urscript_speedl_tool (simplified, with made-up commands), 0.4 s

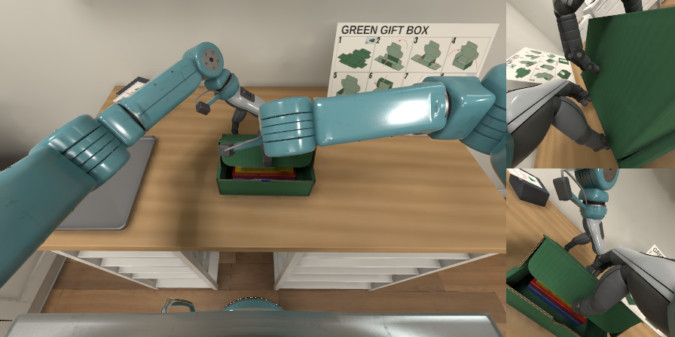R 32 382 333, 1 99 11, 2 -11 99, 65, tips 16 7 124, 21 86 125, 4 87 125. L 0 440 436, 0 100 0, -100 0 -3, 80, tips 15 1 124, 21 -94 125, 4 -94 125. Base. Head 0 54. Camera 510, 0 81 58, 100 0 0

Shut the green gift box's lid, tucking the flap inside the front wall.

right: speedl(in_tool([0.001, -0.016, 0.042, 0.12, 0.00, 0.00]), a=5)
right: rq_move(119)
right: set_thumb([-0.001, 0.003, 0.000])
right: set_index([0.003, 0.001, 0.000])
right: set_middle([0.002, -0.002, -0.001])
left: speedl(in_tool([0.000, 0.000, 0.000, 0.00, 0.00, 0.00]), a=5)
left: rq_move(42)
left: set_thumb([0.000, 0.000, 0.000])
left: set_index([0.000, 0.000, 0.000])
left: set_middle([0.000, 0.000, 0.000])
set_base([0.000, 0.000, 0.000])
set_head([0.00, 0.00])
